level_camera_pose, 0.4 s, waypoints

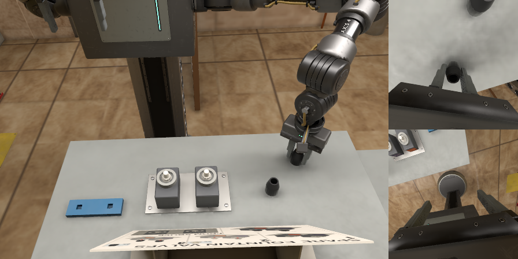R -290 362 682, 0 100 0, -100 0 2, 110. L 260 698 534, 0 100 0, -80 0 60, 33. Base. Camera 1581, -3 73 68, 100 4 0
R427590421500600500400500502110 L565674384500600500420500560033 B500500500

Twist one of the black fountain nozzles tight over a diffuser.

R427591421 L564673383500600500420500560000
